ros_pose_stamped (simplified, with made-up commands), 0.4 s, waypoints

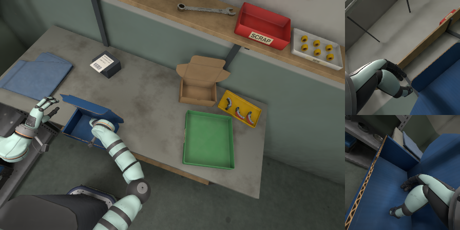R 539 -13 869, 0 0 -100, 49 87 0, 56, tips 12 6 105, 18 74 105, 4 74 105. L 520 94 1096, 89 -13 -44, -44 1 -90, 26, tips 13 -20 104, 18 -58 105, 3 -59 105. Base. Camera 336 -354 1757, 43 0 -90, 30 -94 15
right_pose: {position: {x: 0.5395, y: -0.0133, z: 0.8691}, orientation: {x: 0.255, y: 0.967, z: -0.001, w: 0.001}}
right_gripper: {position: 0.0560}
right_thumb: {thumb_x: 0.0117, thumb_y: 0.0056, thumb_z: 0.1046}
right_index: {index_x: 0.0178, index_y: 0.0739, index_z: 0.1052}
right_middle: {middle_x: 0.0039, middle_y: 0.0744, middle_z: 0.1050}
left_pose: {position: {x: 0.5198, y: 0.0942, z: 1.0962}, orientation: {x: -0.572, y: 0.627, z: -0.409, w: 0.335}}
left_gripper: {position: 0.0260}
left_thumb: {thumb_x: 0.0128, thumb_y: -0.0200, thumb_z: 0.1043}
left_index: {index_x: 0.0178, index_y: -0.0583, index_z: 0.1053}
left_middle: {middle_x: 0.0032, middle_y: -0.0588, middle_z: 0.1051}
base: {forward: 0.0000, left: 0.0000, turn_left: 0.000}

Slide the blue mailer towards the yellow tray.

right_pose: {position: {x: 0.5390, y: -0.0327, z: 0.9228}, orientation: {x: 0.169, y: 0.986, z: -0.001, w: 0.000}}
right_gripper: {position: 0.0390}
right_thumb: {thumb_x: 0.0127, thumb_y: 0.0110, thumb_z: 0.1046}
right_index: {index_x: 0.0178, index_y: 0.0639, index_z: 0.1055}
right_middle: {middle_x: 0.0039, middle_y: 0.0653, middle_z: 0.1050}
left_pose: {position: {x: 0.5247, y: 0.1263, z: 1.0702}, orientation: {x: -0.581, y: 0.698, z: -0.359, w: 0.214}}
left_gripper: {position: 0.0163}
left_thumb: {thumb_x: 0.0129, thumb_y: -0.0227, thumb_z: 0.1041}
left_index: {index_x: 0.0178, index_y: -0.0561, index_z: 0.1051}
left_middle: {middle_x: 0.0032, middle_y: -0.0571, middle_z: 0.1049}
base: {forward: 0.0001, left: -0.0001, turn_left: 0.000}
